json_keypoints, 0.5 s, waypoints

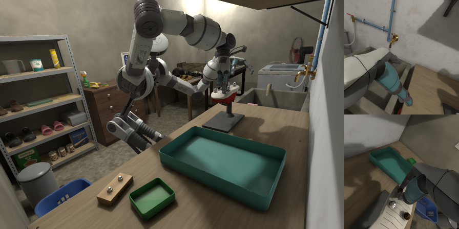R 662 -296 223, 1 0 -100, -21 -98 0, 2, tips 21 44 153, 24 77 154, 9 55 89. L 797 209 221, 19 -71 -68, -97 -23 -3, 119, tips 21 13 152, 30 -130 154, 6 -130 154. Camera 648 -1240 467, -27 89 -37, 96 25 -8
{"right": {"points": [660.3, -296.6, 342.6, 663.8, -285.7, 222.7, 659.2, -306.9, 222.6], "thumb": [21.3, 43.6, 152.7], "index": [23.6, 76.7, 154.4], "middle": [8.7, 54.6, 89.1]}, "left": {"points": [773.5, 293.5, 303.0, 729.1, 192.2, 219.3, 864.1, 224.8, 223.7], "thumb": [21.3, 13.5, 151.9], "index": [29.9, -129.6, 153.6], "middle": [5.8, -130.1, 154.5]}}

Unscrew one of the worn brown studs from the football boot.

{"right": {"points": [661.1, -298.8, 342.6, 657.3, -289.3, 222.7, 666.8, -306.9, 222.6], "thumb": [21.5, 48.4, 151.5], "index": [24.2, 70.4, 152.8], "middle": [8.8, 54.7, 82.6]}, "left": {"points": [773.4, 293.6, 303.1, 729.0, 192.3, 219.4, 864.0, 224.9, 223.8]}}
